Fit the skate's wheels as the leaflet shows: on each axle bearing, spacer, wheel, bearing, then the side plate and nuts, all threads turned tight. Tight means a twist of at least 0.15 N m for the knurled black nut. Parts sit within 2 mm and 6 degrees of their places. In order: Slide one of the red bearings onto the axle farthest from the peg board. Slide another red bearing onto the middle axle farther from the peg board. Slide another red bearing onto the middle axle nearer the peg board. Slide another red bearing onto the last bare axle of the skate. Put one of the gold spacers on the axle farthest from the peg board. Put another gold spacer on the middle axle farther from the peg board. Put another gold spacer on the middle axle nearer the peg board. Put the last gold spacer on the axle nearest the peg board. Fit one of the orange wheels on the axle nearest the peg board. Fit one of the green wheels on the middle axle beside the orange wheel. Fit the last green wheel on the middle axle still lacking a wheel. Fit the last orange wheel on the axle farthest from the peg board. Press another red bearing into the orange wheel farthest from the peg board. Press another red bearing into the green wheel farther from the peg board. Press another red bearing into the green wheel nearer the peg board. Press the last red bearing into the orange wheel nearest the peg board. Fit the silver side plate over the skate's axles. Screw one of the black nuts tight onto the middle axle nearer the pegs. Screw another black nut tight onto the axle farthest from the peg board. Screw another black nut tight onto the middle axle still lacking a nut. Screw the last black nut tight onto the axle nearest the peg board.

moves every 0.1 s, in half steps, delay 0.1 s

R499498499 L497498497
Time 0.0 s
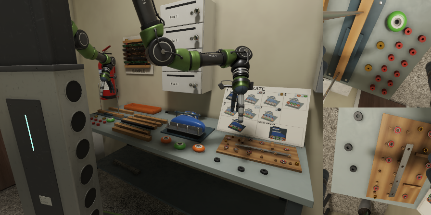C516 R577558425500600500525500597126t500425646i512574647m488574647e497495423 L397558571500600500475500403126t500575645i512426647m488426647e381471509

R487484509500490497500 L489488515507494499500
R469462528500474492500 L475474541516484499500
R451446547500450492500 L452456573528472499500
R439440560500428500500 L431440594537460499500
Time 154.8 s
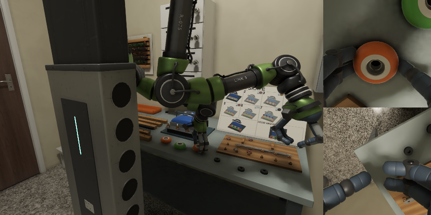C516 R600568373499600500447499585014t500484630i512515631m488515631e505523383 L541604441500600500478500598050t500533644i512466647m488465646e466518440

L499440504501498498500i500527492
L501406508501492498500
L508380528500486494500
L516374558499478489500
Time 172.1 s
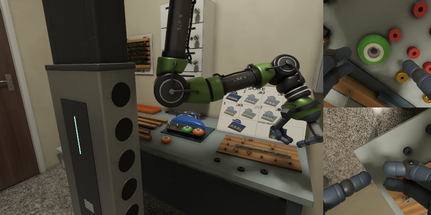C516 R599568373499600500447499585014t500484630i512515631m488515631e505523383 L402590554500600500400500499066t500543645i512459646m488460646e429522469

hold
hold
L498498499
L500508500
L502524501500502500500
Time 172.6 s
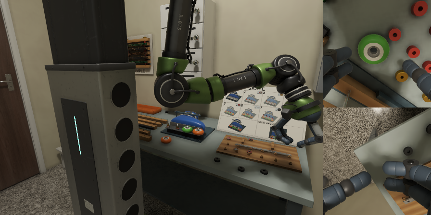C516 R600568373499600500447499585014t500484630i512515631m488515631e505523383 L402590554500600500400500499066t500543645i512459646m488460646e429522469

L505542504
L506552505
L506552505
L504546501
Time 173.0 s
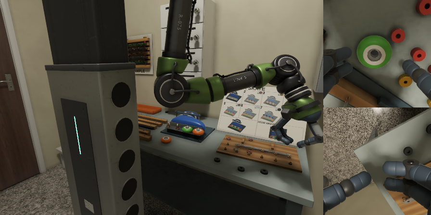C516 R600568373499600500447499585014t500484630i512515631m488515631e505523383 L402596555500600500400500499066t500543645i512459646m488460646e429522471

L503534500
L501526498
L500516497
hold
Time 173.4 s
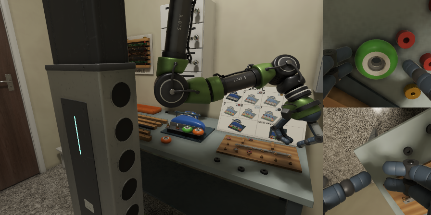C516 R600568373499600500447499585014t500484630i512515631m488515631e505523383 L403603555500600500400500499066t500543645i512459646m488460646e429521473

L498502499
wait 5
L501498498
hold
hold
Lt500495500i500505500m500505500
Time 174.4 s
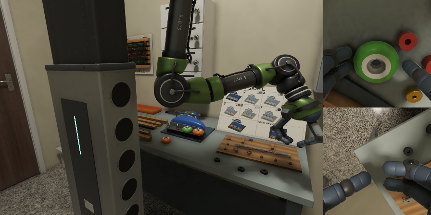C516 R600568373499600500447499585014t500484630i512515631m488515631e505523383 L403604555500600500400500499066t500543645i512459646m488460646e429521474

hold
Lt500495500i500505500
Lt500495500i500505500m500505500
Lt500495500i500505500m500505500
Lt500500501i500505500
Lt500494500
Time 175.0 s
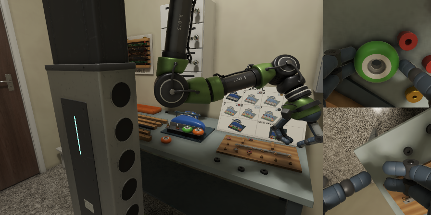C516 R600568373499600500447499585014t500484630i512515631m488515631e505523383 L403604555500600500400500499054t500537645i512466647m488466646e429521474

Lt500481496i500513498m500513498
Lt500468490i500521495m500521495
Lt500467488i500525493m500525493
L501488498t500467488i500527492m500527492
L501468498t500469489
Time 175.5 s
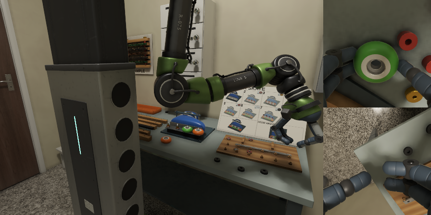C516 R600568373499600500447499585014t500484630i512515631m488515631e505523383 L403604555500600500400500499050t500533645i512466647m488466646e429521474

L513438498503496500500m500528492
L535406496506488500500
L564394486518472500500
L591404470538450498500
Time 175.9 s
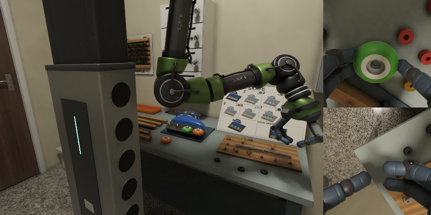C516 R599568373499600500447500585014t500484630i512515631m488515631e505523383 L406593555500600502400500496050t500533645i512466647m488466646e430522469

L605428453553432493500
L607448442561424484500
L606460437557420470500
L607468433549418458500
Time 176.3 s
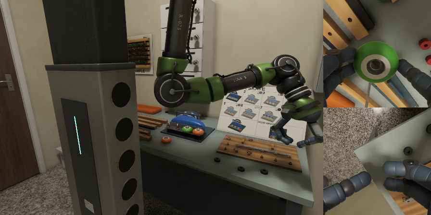C516 R600568373499600500447499585014t500484630i512515631m488515631e505523383 L421582550498596527407508465050t500533645i512466647m488466646e432524455

L609474433535418446500
L613478428520418436500
L615480427507420430500
L616482425494422427500
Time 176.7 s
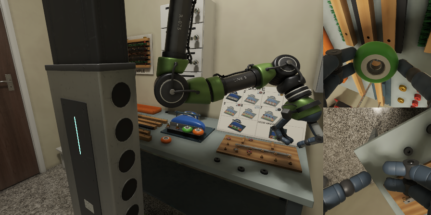C516 R600568373499600500447499585014t500484630i512515631m488515631e505523383 L443576538506586551445545430050t500533645i512466647m488466646e429524437

L615486427484422426500
L613488425476424427500
L612490424466422432500
L612492424458422438500
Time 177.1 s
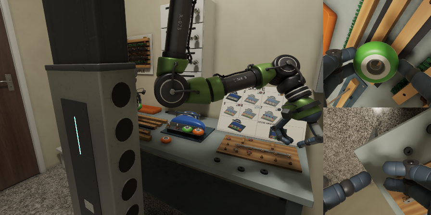C516 R600568373499600500447499585014t500484630i512515631m488515631e505523383 L460574527517585550495552415050t500533645i512466647m488466646e427523432

L612494424448422450500
L609496427440422465500
L606496430433420483500
L604498431432418500500
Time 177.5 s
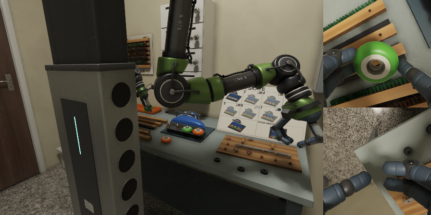C516 R600568373499600500447499585014t500484630i512515631m488515631e505523383 L481573513522592533552518417050t500533645i512466647m488466646e424523432

L605500429437416512500
L609502424448410518500
L615506414462406517500
L622512399477406512500
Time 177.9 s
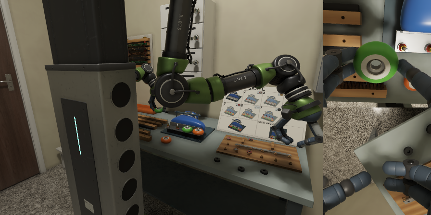C516 R600568373499600500447499585014t500484630i512515631m488515631e505523383 L496573502507599509583499444050t500533645i512466647m488466646e425524439

L616516394489420504500
L597520398496442499500
L566518422498466496500
L534512453
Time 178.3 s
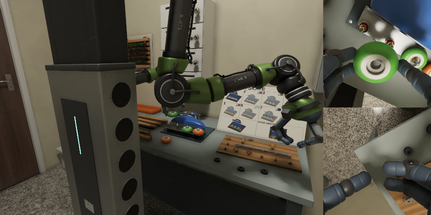C516 R600568373499600500447499585014t500484630i512515631m488515631e505523383 L515575485498600500599502488050t500533645i512466647m488466646e425524443

hold
hold
hold
L498500499
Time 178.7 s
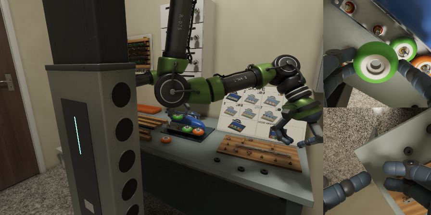C516 R600568373499600500447499585014t500484630i512515631m488515631e505523383 L520577479500600500600500495050t500533645i512466647m488466646e424524443

hold
hold
L497500500
hold
hold
L498500499
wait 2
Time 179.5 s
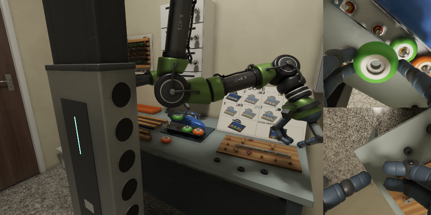C516 R600568373499600500447499585014t500484630i512515631m488515631e505523383 L520577479500600499600500495050t500533645i512466647m488466646e424524443

L500508513502500501500
L501520527
L502530538503500503500
L502532538
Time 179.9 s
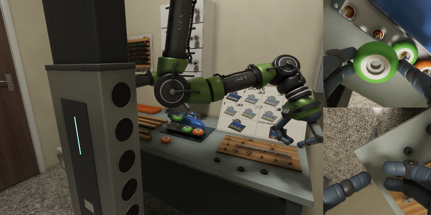C516 R600568373499600500447499585014t500484630i512515631m488515631e505523383 L520579482499600500600501495050t500533645i512466647m488466646e425525444

L502532528
L500532516
L498530506
L497528500
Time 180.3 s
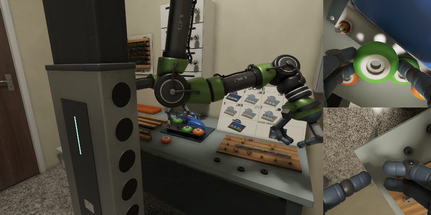C516 R600568373499600500447499585014t500484630i512515631m488515631e505523383 L520585487498600501600502495050t500533645i512466647m488466646e428525445

L497526500
L498526499
L498524499
L498524499
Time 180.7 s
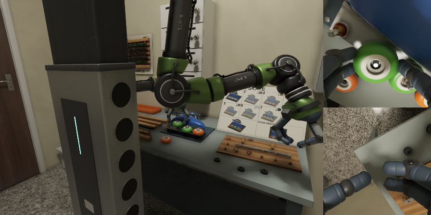C516 R600568373499600500447499585014t500484630i512515631m488515631e505523383 L520590487498600501600502495050t500533645i512466647m488466646e429525445

L498524499
L498524499
L498516499
L498508499
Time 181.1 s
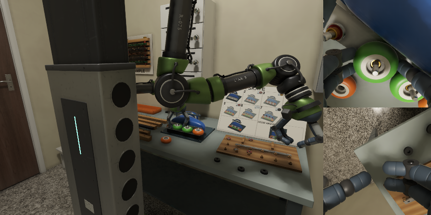C516 R600568373499600500447499585014t500484630i512515631m488515631e505523383 L520594487499600501600502495050t500533645i512466647m488466646e429525445

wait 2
Lt500476494i500521495m500521495
Lt500492499i500507499m500507499
Lt500501500i500499500m500499500
Lt500502500i500498500m500498500
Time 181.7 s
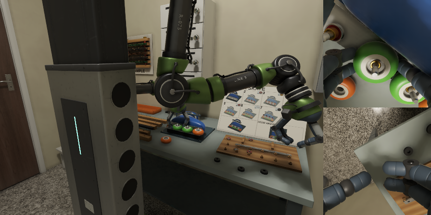C516 R600568373499600500447499585014t500484630i512515631m488515631e505523383 L520594487499600501600501495052t500534645i512466647m488465646e429525445

Lt500503500i500497500m500497500
Lt500504500i500496500m500496500
Lt500507500i500494500m500495500
Lt500508501i500496500m500497500
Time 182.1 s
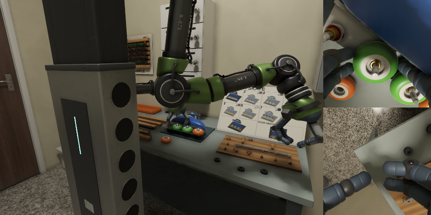C516 R600568373499600500447499585014t500484630i512515631m488515631e505523383 L520595487499600501600501495056t500536645i512463647m488462646e429525445

Lt500508501i500498500
Lt500509501
L501494498t500509501
L503466500
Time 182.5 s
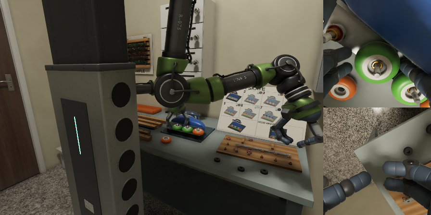C516 R600568373499600500447499585014t500484630i512515631m488515631e505523383 L520595487499600501600501495063t500539645i512459647m488459646e429525445

L500436494500506500500t500509500
L475430468500532500500
L447446436500562500500t500504500
L423478414499588502500t500497500
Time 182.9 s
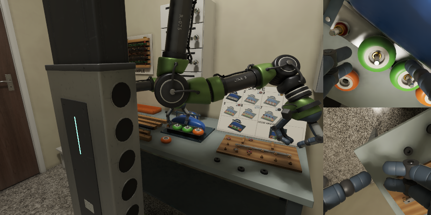C516 R600568373499600500447499585014t500484630i512515631m488515631e505523383 L518586484499600501599501486071t500548646i512459647m488459646e425524443

L420502409498598499500t500495500
L430528419497592500500t500495500
L443542434497576500500t500497500
L464536459497548500500t500498500
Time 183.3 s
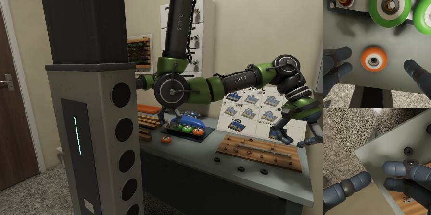C516 R600568373499600500447499585014t500484630i512515631m488515631e505523383 L507586471500600502581501442067t500544646i512459647m488459646e417523439

L481522479
hold
hold
hold
